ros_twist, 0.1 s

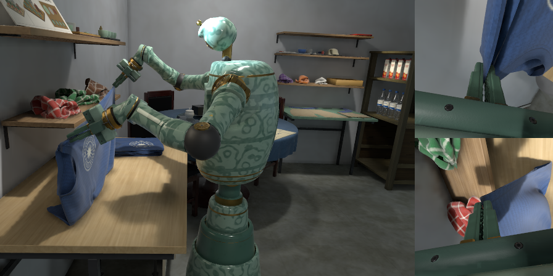R 555 -288 1227, 68 1 -73, -73 -1 -68, 2. L 541 330 1128, 89 1 -45, -45 -2 -89, 5. Base. Camera 173 1282 1397, -5 -96 -26, -100 4 5

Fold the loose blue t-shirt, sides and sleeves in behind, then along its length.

right_twist: {linear: {x: -0.173, y: 0.000, z: -0.134}, angular: {x: -0.01, y: 0.49, z: 0.00}}
right_gripper: {position: 0.000}
left_twist: {linear: {x: -0.133, y: 0.001, z: -0.125}, angular: {x: 0.06, y: 0.32, z: 0.00}}
left_gripper: {position: 0.000}
cmd_vel: {linear: {x: 0.000, y: 0.000}, angular: {z: 0.00}}
